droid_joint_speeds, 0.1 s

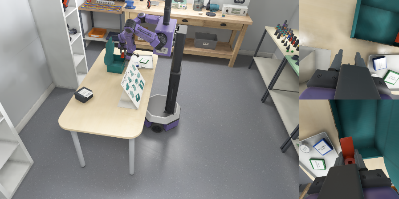R joints 89 21 70 89 -67 -83 -1, 493 -44 131, 0 -1 -100, 100 6 0, 33. L joints 126 17 28 128 -100 -40 123, 402 142 133, 25 1 -97, 4 -100 0, 40. Torso joints 796. Base. Camera -129 1954 1315, 11 -74 -66, -98 -19 6

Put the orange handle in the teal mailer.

[-0.02, -0.01, 0.01, -0.02, -0.02, 0.00, -0.01, 0.73, 0.00, -0.01, 0.01, 0.00, 0.00, -0.01, 0.02, 0.57, 0.002, 0.000, 0.000, 0.00]
